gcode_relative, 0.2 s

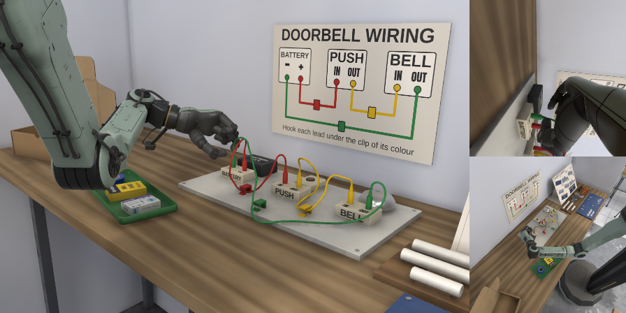R 659 164 75, 12 -84 -52, 99 5 15, 11, tips 22 35 129, 23 78 130, 8 52 89, -14 48 79. Camera -110 -547 377, 71 65 -29, 67 -74 0

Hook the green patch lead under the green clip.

G91 G1 X-12.5 Y16.6 Z14.2 A1.6 B2.0 C0.1 S9.7
M100 (thumb) -0.2 0.8 -1.0
M100 (index) 0.4 -1.6 -1.0
M100 (middle) 0.0 0.1 1.5
